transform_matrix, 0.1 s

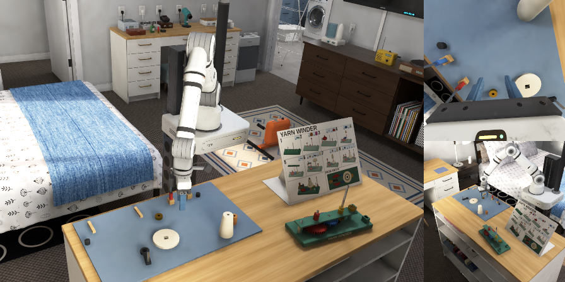R 461 -355 945, 1 1 -100, 92 -39 0, 47. Base. Camera 1436 -959 1811, -71 52 -47, 56 83 8
matrix: 0.391 0.921 0.007 0.461 0.921 -0.391 0.006 -0.355 0.008 0.004 -1.000 0.945; gripper: 0.047
base: 0.000 0.000 0.000

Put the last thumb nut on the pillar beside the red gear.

matrix: 0.366 0.930 0.007 0.435 0.930 -0.366 -0.006 -0.401 -0.003 0.009 -1.000 0.931
